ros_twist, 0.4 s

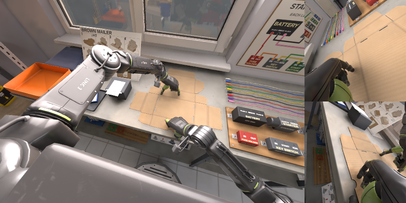R 343 -17 -2, 6 6 -100, 66 75 9, 26, tips 16 19 106, 16 76 107, 6 44 74, -10 40 66, -22 39 59. L 583 38 14, 1 -1 -100, -20 98 -2, 69, tips 15 12 123, 15 -100 125, 6 -44 74, -10 -40 66, -22 -39 60. Base. Head 16 54. Camera 90 19 595, 56 16 -81, 28 -96 0

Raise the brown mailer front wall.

right_twist: {linear: {x: 0.025, y: 0.001, z: 0.007}, angular: {x: 0.00, y: 0.00, z: 0.00}}
right_gripper: {position: 0.027}
right_thumb: {thumb_x: 0.000, thumb_y: 0.000, thumb_z: 0.000}
right_index: {index_x: 0.000, index_y: 0.000, index_z: 0.000}
right_middle: {middle_x: 0.000, middle_y: 0.000, middle_z: 0.000}
right_ring: {ring_x: 0.000, ring_y: 0.000, ring_z: 0.000}
right_little: {little_x: 0.000, little_y: 0.000, little_z: 0.000}
left_twist: {linear: {x: 0.000, y: 0.000, z: 0.000}, angular: {x: 0.00, y: 0.00, z: 0.00}}
left_gripper: {position: 0.054}
left_thumb: {thumb_x: 0.003, thumb_y: -0.001, thumb_z: -0.002}
left_index: {index_x: 0.000, index_y: 0.000, index_z: 0.000}
left_middle: {middle_x: 0.000, middle_y: 0.000, middle_z: 0.000}
left_ring: {ring_x: 0.000, ring_y: 0.000, ring_z: 0.000}
left_little: {little_x: 0.000, little_y: 0.000, little_z: 0.000}
cmd_vel: {linear: {x: 0.000, y: 0.000}, angular: {z: 0.000}}
head: {pan: 0.00, tilt: 0.00}
